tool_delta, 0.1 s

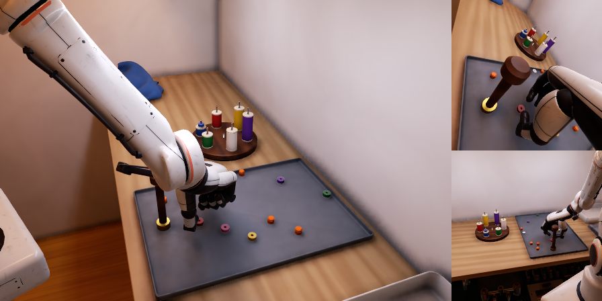R -55 569 623, 1 100 4, 32 -4 95, 13, tips 25 42 154, 25 91 156, 9 62 105, -14 57 94, -30 56 85. Base. Camera 603, 0 53 85, 100 -1 0

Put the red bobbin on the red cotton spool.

R500498510501500500499t500499500i500500500m500500500r500500499l500500500 B500500500
